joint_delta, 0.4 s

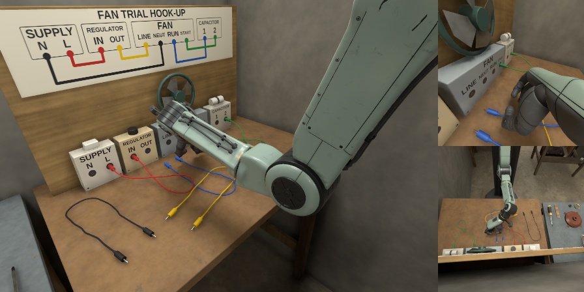R joints -15 10 91 -39 -78 101, 662 28 47, 44 10 -89, 23 -97 0, 13, tips 22 34 129, 23 79 131, 8 52 89, -13 48 80. Torso joints 694. Base. Camera -18 317 465, 75 -46 -48, -54 -84 -4

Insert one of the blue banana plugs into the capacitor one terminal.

R480494487494506527501t500499500i500500500m500500499r500500500 B500500500
